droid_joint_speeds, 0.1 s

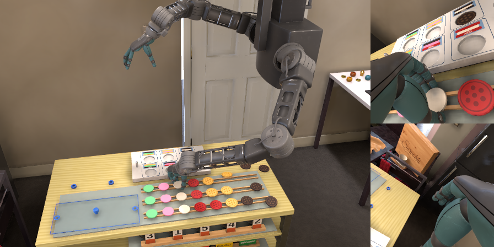R joints 107 18 -92 80 -108 79 -116, 637 -9 488, 0 0 -100, 100 0 0, 96, tips 15 -12 123, 21 106 124, 4 106 125, -13 107 122. L joints 36 49 -63 78 94 -43 -59, 518 259 26, 0 1 -100, -42 91 1, 43, tips 15 -17 124, 24 -75 125, 6 -76 126, -10 -40 66. Torso joints 564. Base. Camera 674 1425 1095, -13 -83 -54, -99 16 -1

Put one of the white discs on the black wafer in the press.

[0.00, 0.00, 0.00, 0.00, 0.00, 0.00, 0.00, 0.00, 0.000, 0.000, 0.000, 0.000, 0.000, 0.000, 0.000, 0.000, 0.000, 0.000, 0.000, 0.000, 0.01, 0.01, 0.00, 0.01, 0.00, -0.01, 0.01, 0.59, 0.000, -0.052, -0.010, 0.000, 0.000, 0.000, 0.000, 0.010, -0.009, 0.000, 0.000, -0.011, 0.000, 0.000, 0.000, 0.00]
